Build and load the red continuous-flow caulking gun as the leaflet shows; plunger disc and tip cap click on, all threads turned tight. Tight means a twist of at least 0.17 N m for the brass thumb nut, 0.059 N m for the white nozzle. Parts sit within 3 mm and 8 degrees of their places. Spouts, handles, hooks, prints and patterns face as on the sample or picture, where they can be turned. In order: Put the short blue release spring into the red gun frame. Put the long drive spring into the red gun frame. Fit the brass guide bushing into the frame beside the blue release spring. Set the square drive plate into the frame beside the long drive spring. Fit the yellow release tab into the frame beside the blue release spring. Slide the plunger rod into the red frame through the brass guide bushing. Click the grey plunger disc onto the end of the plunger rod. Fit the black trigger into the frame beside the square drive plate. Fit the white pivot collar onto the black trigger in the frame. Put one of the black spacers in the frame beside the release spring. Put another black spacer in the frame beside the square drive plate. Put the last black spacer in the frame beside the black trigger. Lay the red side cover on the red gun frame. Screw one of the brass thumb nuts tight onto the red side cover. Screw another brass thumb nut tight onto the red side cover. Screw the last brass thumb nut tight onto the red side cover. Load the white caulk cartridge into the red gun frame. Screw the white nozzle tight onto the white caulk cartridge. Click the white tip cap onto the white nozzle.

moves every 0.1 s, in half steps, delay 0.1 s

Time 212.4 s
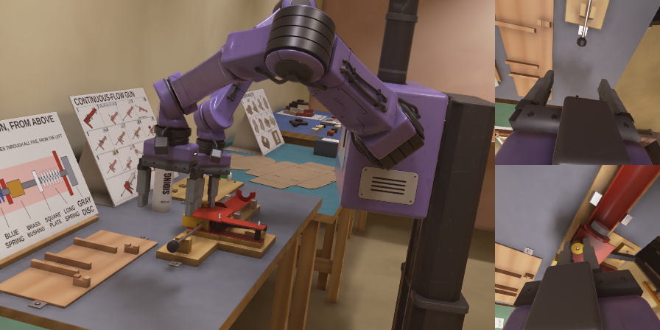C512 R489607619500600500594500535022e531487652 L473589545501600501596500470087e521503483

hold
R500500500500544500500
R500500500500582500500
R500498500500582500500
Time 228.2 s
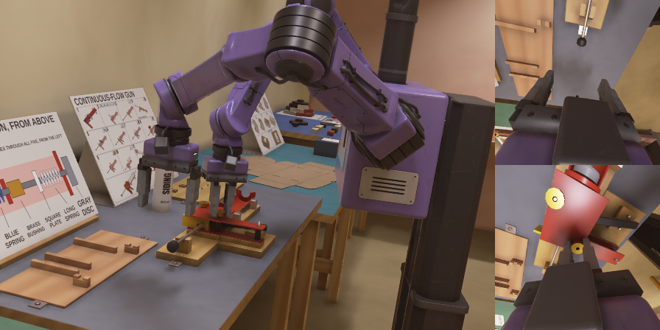C512 R499606601500600500598500521022e538483631 L473589545501600501596500470087e521503483

R500502500500590500500
R498500501500548500500
Re498500501
hold
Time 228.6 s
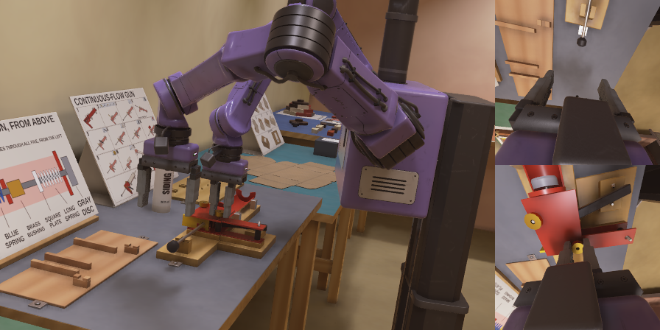C512 R499606601500600500596500472022e539483629 L473589545501600501596500470087e521503483

hold
hold
R498502501501498502510
R498502501501498502507
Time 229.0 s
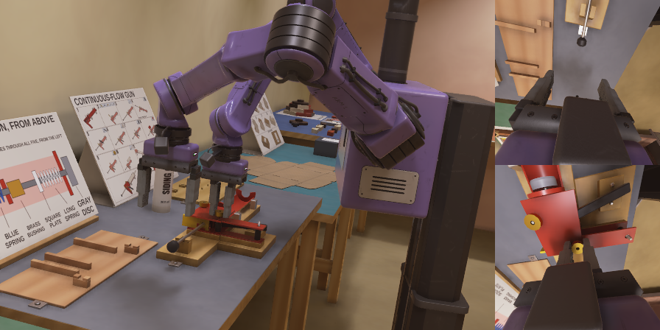C512 R499606601500600500596500471022e539483630 L473589545501600501596500470087e521503483

hold
hold
R503498500500492500500
R503498500500454500500
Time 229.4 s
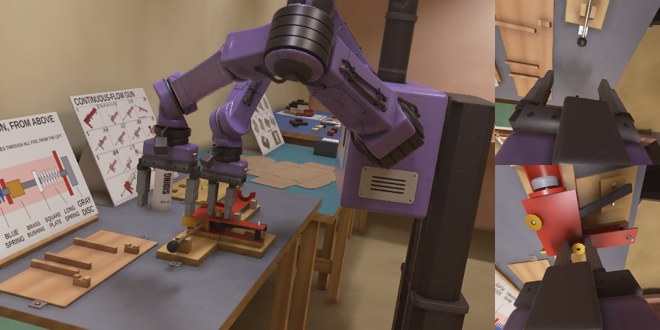C512 R499606601499600501596501471029e539483629 L473589545501600501596500470087e521503483

R502500499499412498500e479508543
R500500500500380497500
R500500500500368500500e466518565
R498500501500364500500
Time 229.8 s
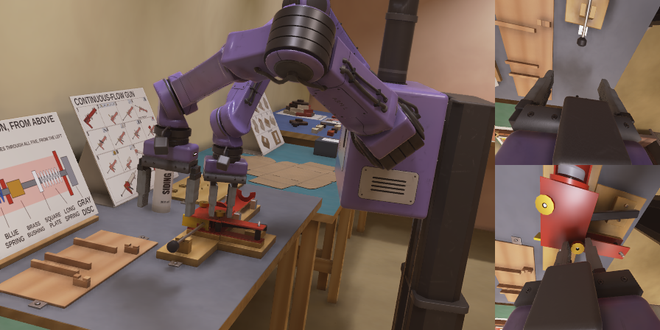C512 R499606601500600500598500521029e536484635 L473589545501600501596500470087e521503483

R500500500500364500500
R500500500500364500500e467530567
R500500500500366500500
R500500500500366500500e470540567
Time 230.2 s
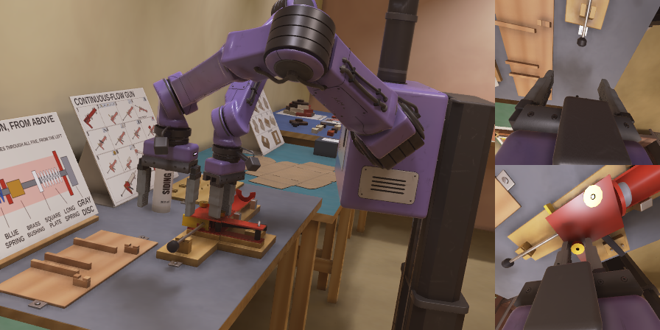C512 R499606601499600500552500585029e531487646 L473589545501600501596500470087e521503483

R500500500500366500500
R500500500500364500500e473546561
R500500500500364500500
R500500500500364500500e475552554
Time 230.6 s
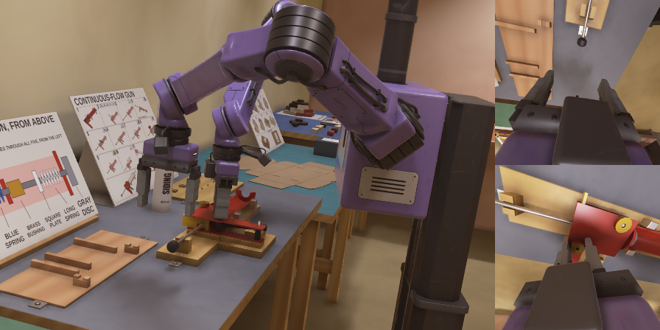C512 R499606601500600500475500597029e526494657 L473589545501600501596500470087e521503483

R500500500502364499500
R500500500500366500500e481554547
R500500500500366500500
R500500500500366500500e486552540
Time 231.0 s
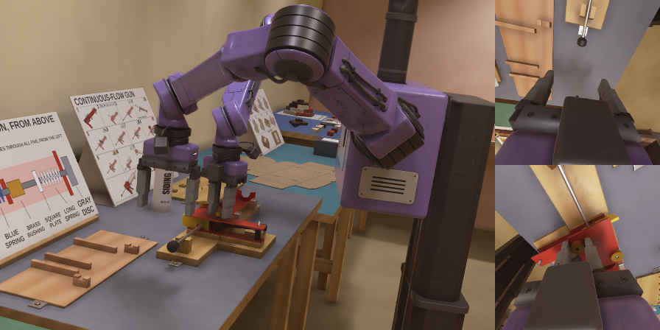C512 R499606601500600500413500549029e522503666 L473589545501600501596500470087e521503483

R500500500500364500500
R500500500500364500500e490550535
R500500500500364500500
R500500500500364500500e492548525
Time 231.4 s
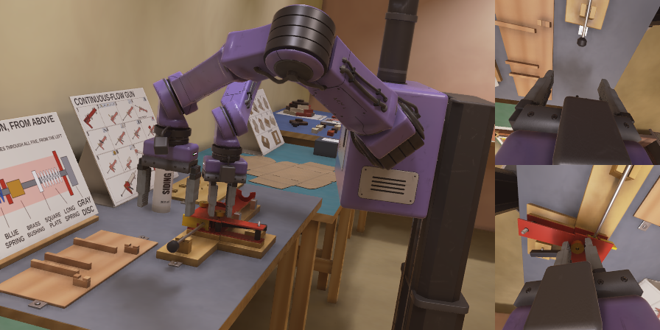C512 R499606601500600500404500471029e520511672 L473589545501600501596500470087e521503483

R500500500500364500500
R500500500500364500500e495548522
R500500500500364500500
R500500500500364500500e497546518
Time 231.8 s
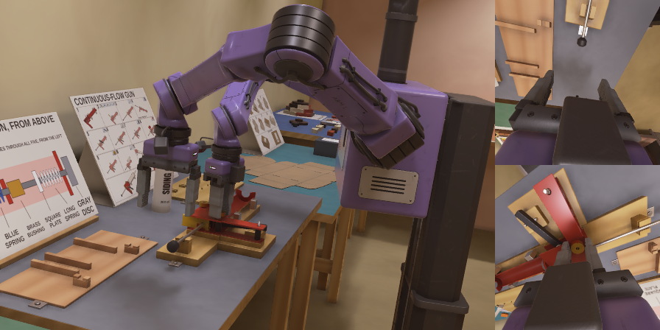C512 R499606601500600500455500411029e519519676 L473589545501600501596500470087e521503483

R500500500500372500500
R500500500500410500500
R500500500500452500500
hold
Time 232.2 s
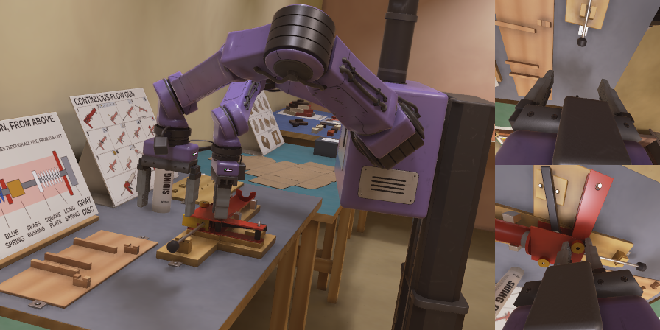C512 R499606601500600501520501402029e518526678 L473589545501600501596500470087e521503483

R500500500500496500490
hold
hold
hold
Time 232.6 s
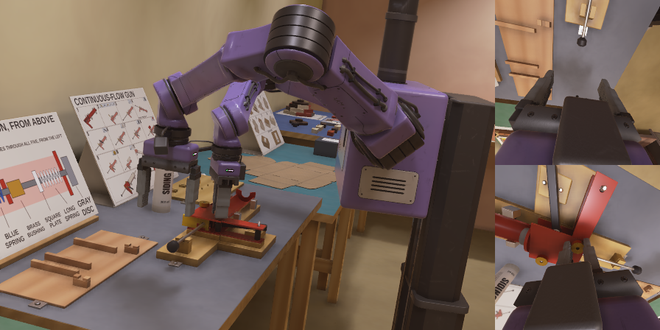C512 R499606601500600501524501403024e518526678 L473589545501600501596500470087e521503483

hold
R500500500500502500495
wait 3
R500500500498546501500e502492499
R500500500498592501500
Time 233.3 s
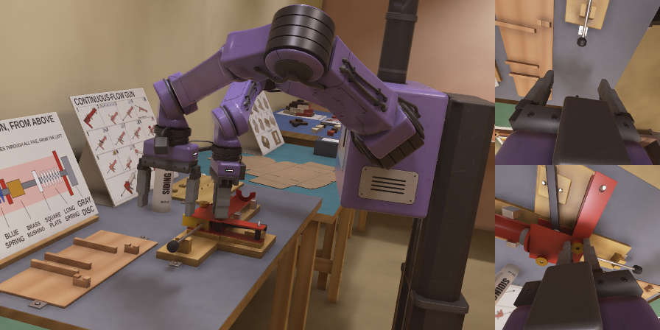C512 R499606601500600501523501403024e518526678 L473589545501600501596500470087e521503483

R500500500500628500500e501468486
R500500500500636500500
R500500500500638500500e503458482
R500500500500638500500
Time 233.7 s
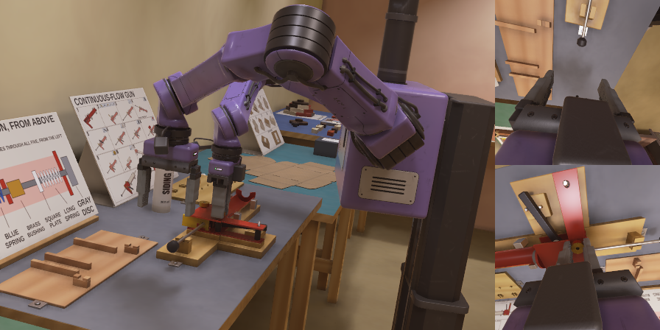C512 R499606601500600500463500407024e519521677 L473589545501600501596500470087e521503483

R500500500500640500500e506454476
R500500500501640502500
R500500500501640502500e508454472
R499500498500638500500
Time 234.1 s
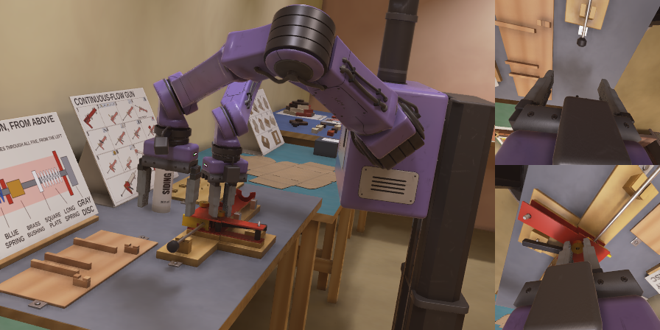C512 R499606601500600500407500464024e520513673 L473589545501600501596500470087e521503483

R499500498500638500500e510454468
R499500498500638500500
R499500498500640500500e515450459
R499500498501640502500
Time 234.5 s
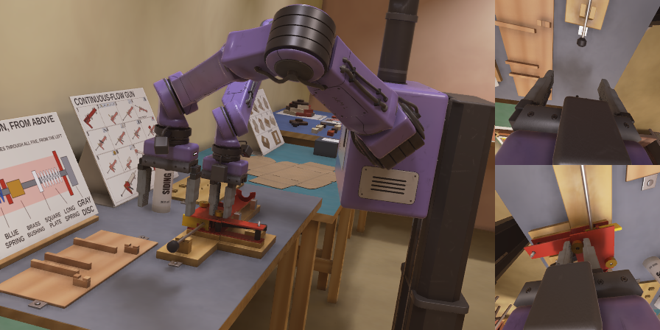C512 R499606601500600500410500544024e522505667 L473589545501600501596500470087e521503483

R499500498501640502500e519452451
R499500498501640502500
R497500500500638500500
R497500500498638501500e527454439
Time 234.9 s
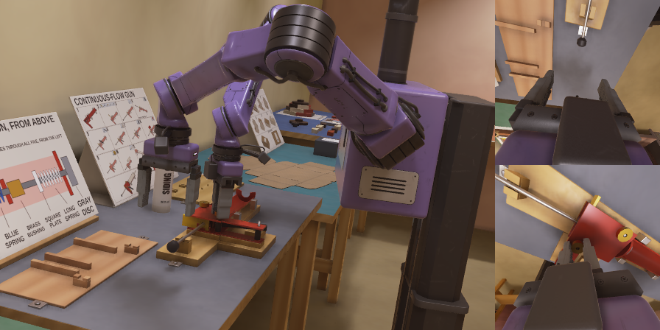C512 R500606601500600500472500596024e525496659 L473589545501600501596500470087e521503483

R497500500501638502500
R497500500501640502500e532462435
R498500501501640502500
R498500501501640502500
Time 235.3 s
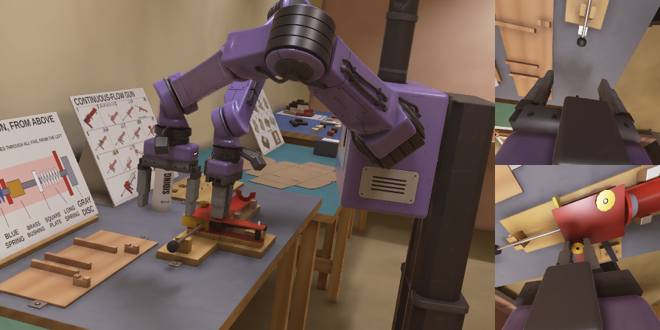C512 R500606601500600500551500586024e529489648 L473589545501600501596500470087e521503483

R498500501501638502500e533476433
R498500501501638502500
R498500501501638502500
R498500501501632502500e528490446
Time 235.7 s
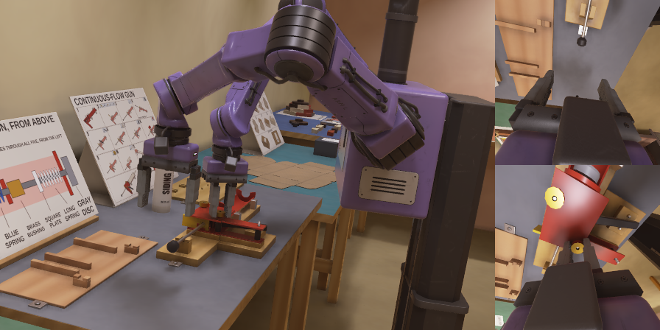C512 R499606601500600500598500521024e535484637 L473589545501600501596500470087e521503483

R498500501501594502500
hold
hold
hold
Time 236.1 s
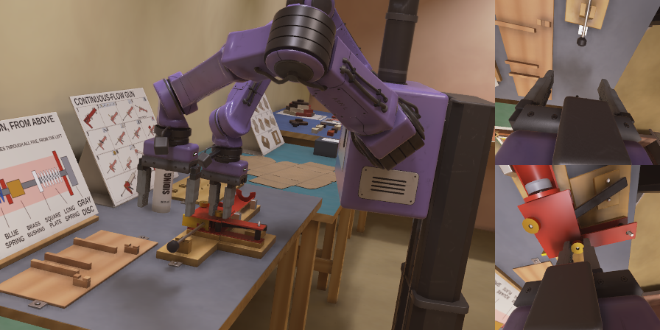C512 R499606601500600500592500461024e538483630 L473589545501600501596500470087e521503483

hold
R498500501500500500510
R498500501500500500505
hold
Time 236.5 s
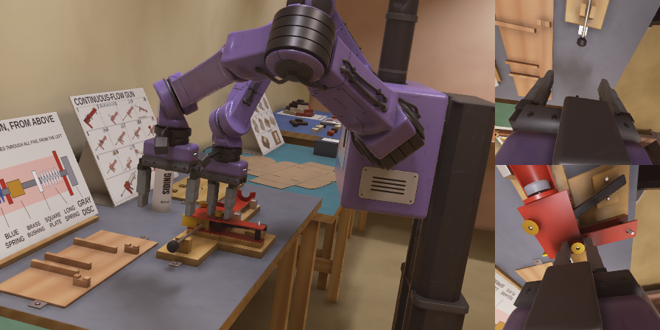C512 R499606601500600500591500459034e538483630 L473589545501600501596500470087e521503483

hold
R503500500500474500500
R503500500500432500500
R503500500500392500500e474508547
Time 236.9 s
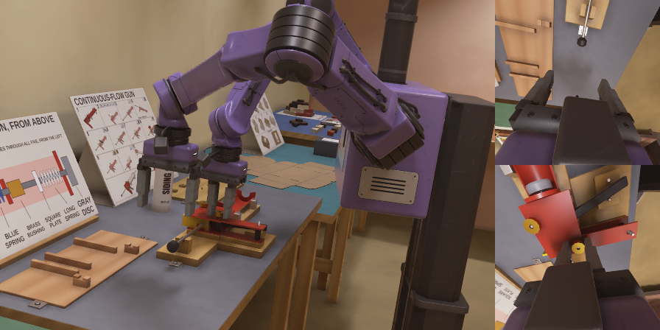C512 R499606601500600500594500466029e538483630 L473589545501600501596500470087e521503483

R500500500500372500500
R500500500500366500500
R500500500500364500500e468524565
R500500500500364500500
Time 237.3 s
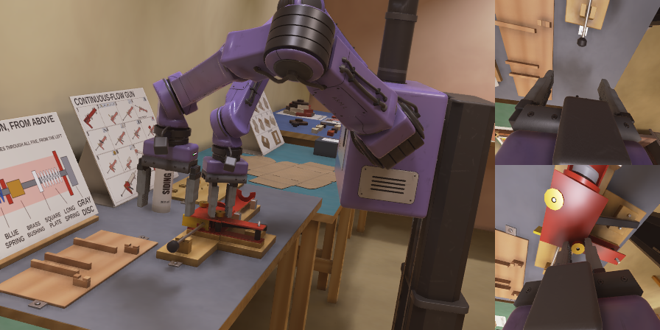C512 R499606601500600500592500538029e534485639 L473589545501600501596500470087e521503483

R500500500500364500500e466534572
R498500501500364500500
R500500500500366500500
R500500500500366500500e471544563
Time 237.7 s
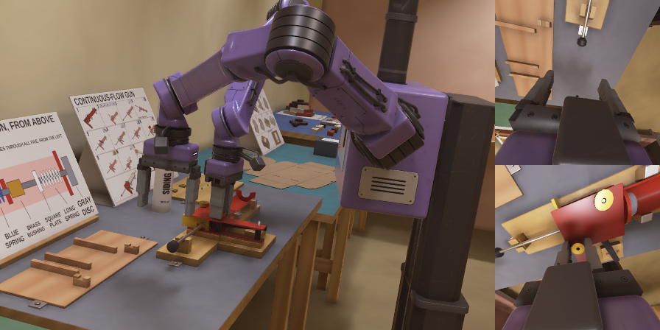C512 R499606601499600500536500593029e528490650 L473589545501600501596500470087e521503483

R500500500500366500500
R500500500502364499500e475552560
R500500500500364500500
R500500500500364500500e481552547
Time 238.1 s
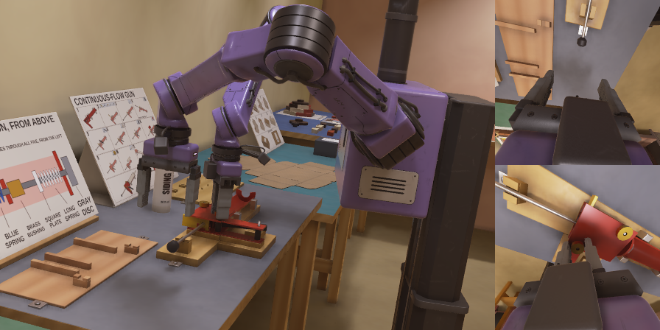C512 R499606601500600500458500591029e524498661 L473589545501600501596500470087e521503483

R500500500500366500500
R500500500500366500500e485552538
R501500502500364500500
R501500502500364500500e488552533
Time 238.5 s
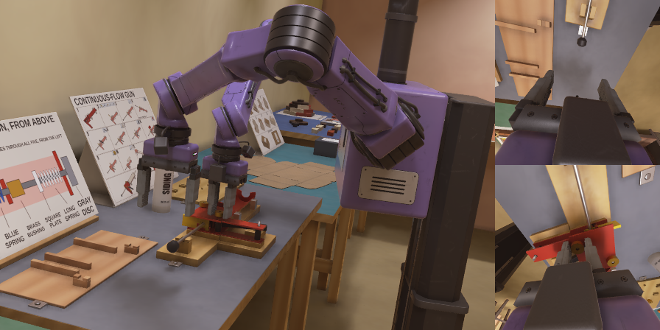C512 R499606601500600500405500533029e521506668 L473589545501600501596500470087e521503483

R501500502500364500500
R502500499500364500500e492548525
R500500500501364502500e494548524
R500500500501364502500
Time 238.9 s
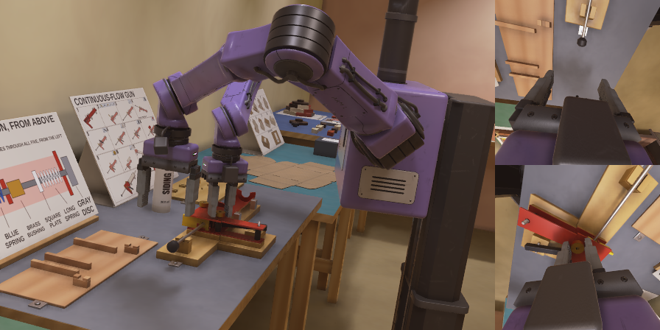C512 R499606601500600500411500454029e520514674 L473589545501600501596500470087e521503483

R500500500500364500500e495546519
R500500500500364500500
R500502500500364500500e497544515
R500500500500388500500
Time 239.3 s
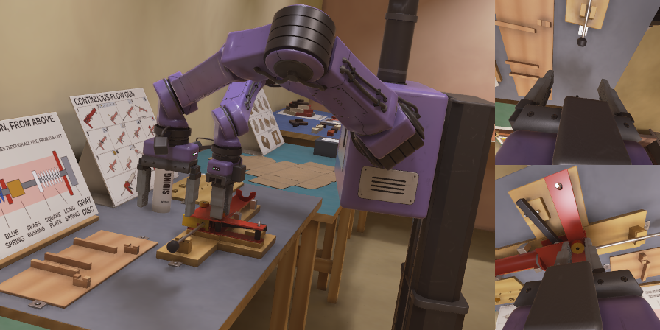C512 R499606601500600500472500404029e519522677 L473589545501600501596500470087e521503483

R500500500500432500500
R500500500500472500500
hold
R502500499500500500490
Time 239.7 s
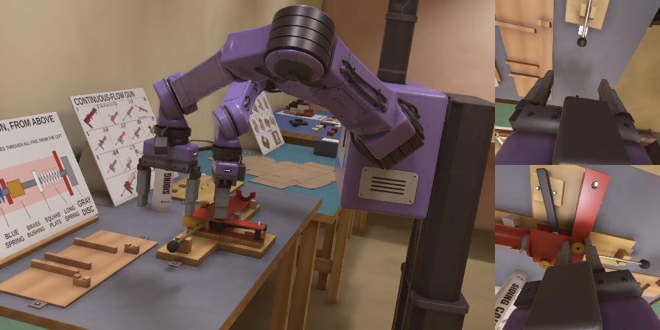C512 R499606601500600500511500401029e519526679 L473589545501600501596500470087e521503483

hold
hold
hold
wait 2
R500500500500544500500e500492497
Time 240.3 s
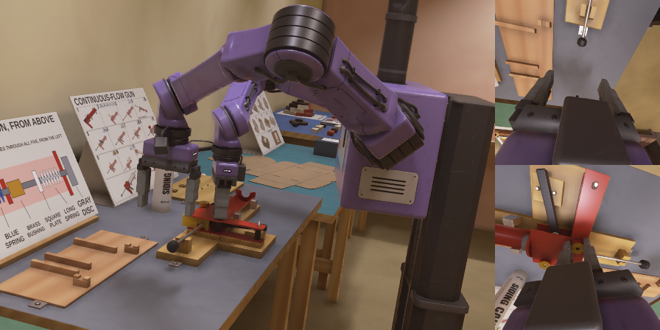C512 R499606601500600500511500401024e519526679 L473589545501600501596500470087e521503483

R500500500500586500500
R500500500500620500500e501468489
R500500500500628500500
R500500500500632500500e503462485
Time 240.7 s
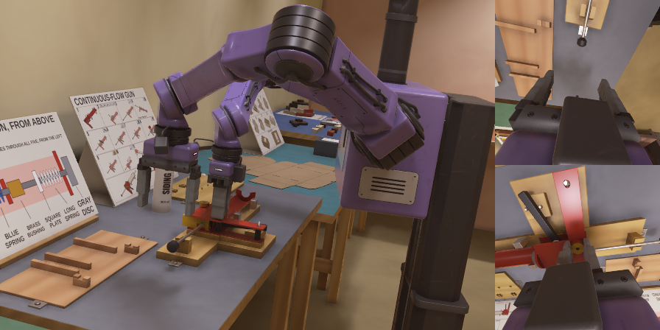C512 R499606601500600500464500407024e519523677 L473589545501600501596500470087e521503483

R500500500500632500500
R500500500500632500500e505458478
R500500500500632500500
R500500500500632500500e508456475
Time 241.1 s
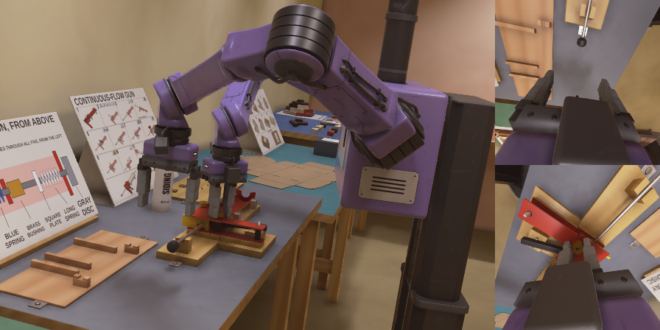C512 R499606601500600500409500459024e519516674 L473589545501600501596500470087e521503483

R499500498500632500500
R499500498501630502500e509456470
R499500498501630502500
R499500498501632502500e512454464
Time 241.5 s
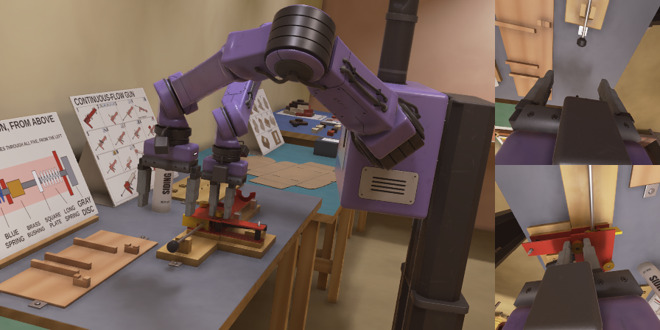C512 R499607601500600500406500535024e521508670 L473589545501600501596500470087e521503483

R499500498500632500500
R499500498500632500500e517454458
R499500498500632500500
R497500500501632502500e522454448
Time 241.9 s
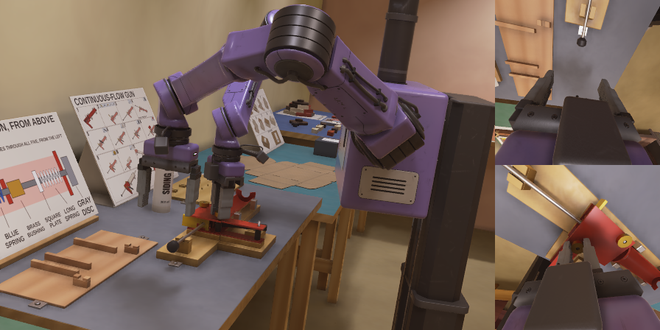C512 R500607601500600500458500591024e523500663 L473589545501600501596500470087e521503483

R497500500501630502500
R497500500501630502500e525458443
R497500500501630502500
R498500501501632502500e529462437
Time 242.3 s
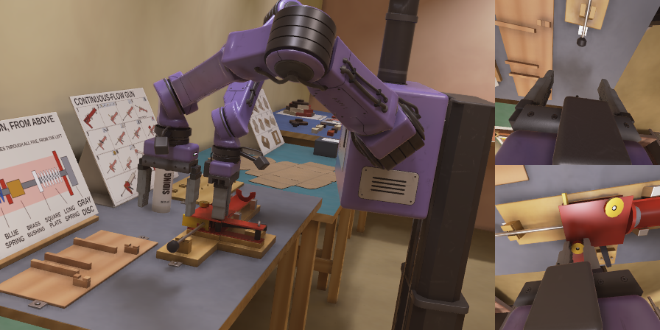C512 R500607601500600500534500594024e527493654 L473589545501600501596500470087e521503483

R498500501501632502500
R498500501501632502500
R498500501501632502500e533476436
R498500501501630502500
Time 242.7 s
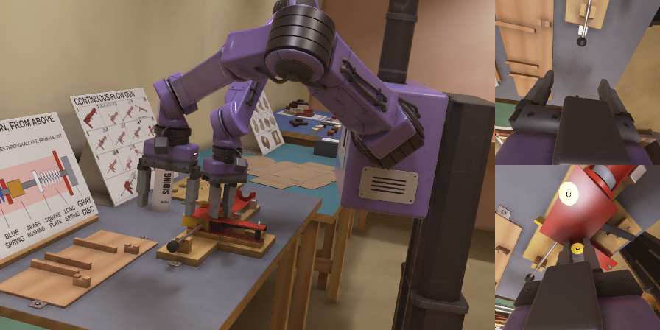C512 R499607601500600500590500543024e532487643 L473589545501600501596500470087e521503483

R498500501501624502500
R498500501501588502500
hold
hold
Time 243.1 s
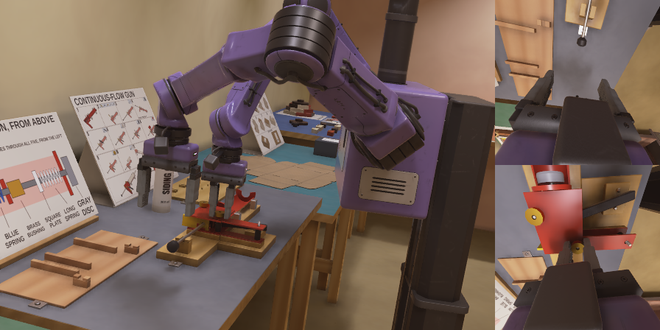C512 R499607601500600500598500479024e537484633 L473589545501600501596500470087e521503483

hold
hold
R498500501500498500510
R498500501500498500505
hold
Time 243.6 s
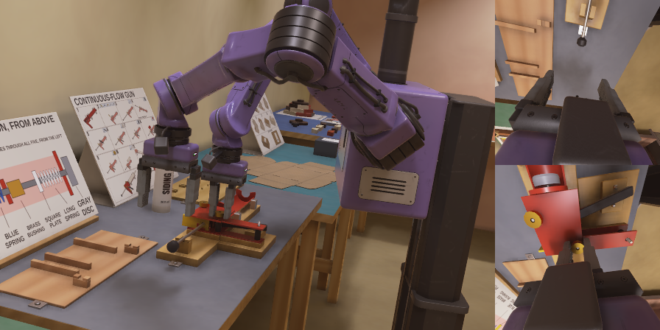C512 R499607601500600501597500476034e537484632 L473589545501600501596500470087e521503483

hold
R502500499500476500500
R502500499500432500500e483506532
R503500500500394500500
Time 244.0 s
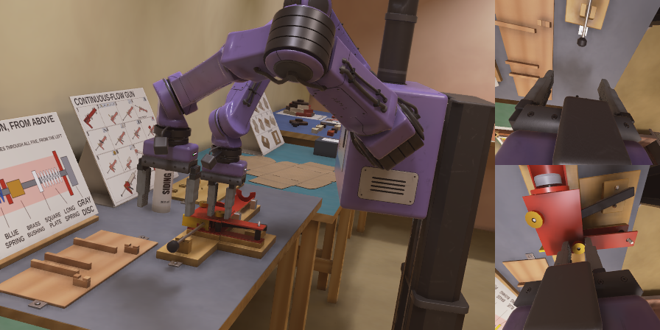C512 R499607601500600501598500479029e537484633 L473589545501600501596500470087e521503483

R501500502500372500500e468516565
R501500502500366500500
R500498500500364500500
R500498500500364500500e468532568
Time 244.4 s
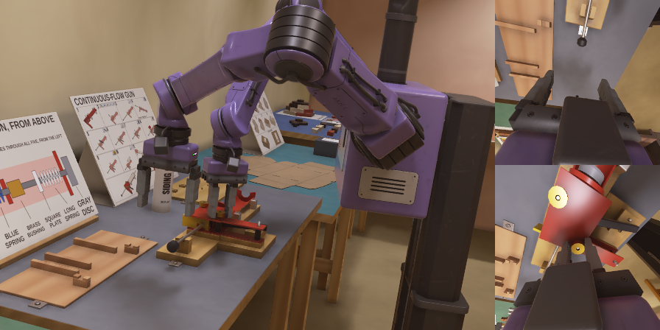C512 R499607601500600500589500545029e532486642 L473589545501600501596500470087e521503483

R500500500500364500500
R500500500500366500500e468544568
R498500501500366500500
R500500500502366499500
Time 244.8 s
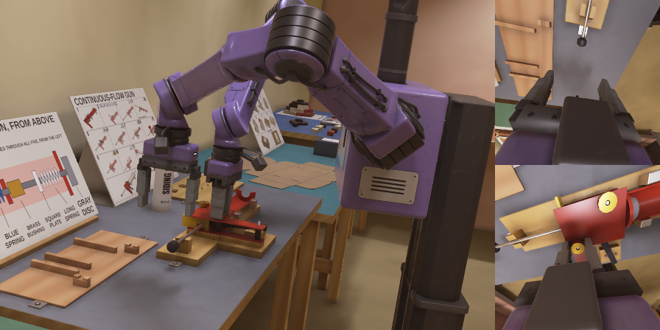C512 R499607601499600500529500596029e527492653 L473589545501600501596500470087e521503483

R500500500502364499500e477550553
R502500499502364499500
R500500500500364500500e481554552
R500500500500364500500
